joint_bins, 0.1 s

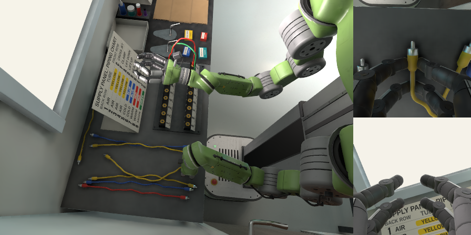R joints -17 -33 47 104 121 32 -38, 588 -140 1146, 99 -8 15, -4 -96 -26, 22, tips 19 -19 147, 18 19 147, -18 19 147, -18 -19 147. L joints -11 -27 38 102 54 -141 -25, 373 147 818, 5 1 -100, 1 100 1, 6, tips 19 11 145, 18 -11 145, -18 -3 146, -18 5 146. Torso joints 710. Base. Camera 432 313 1776, 1 -39 -92, -100 -9 3

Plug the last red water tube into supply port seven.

128 128 128 128 128 128 128 45 128 128 128 128 128 128 128 128 128 128 128 128 128 128 128 128 128 128 128 9 128 137 132 128 115 134 128 113 134 128 143 134 128 128 128 128
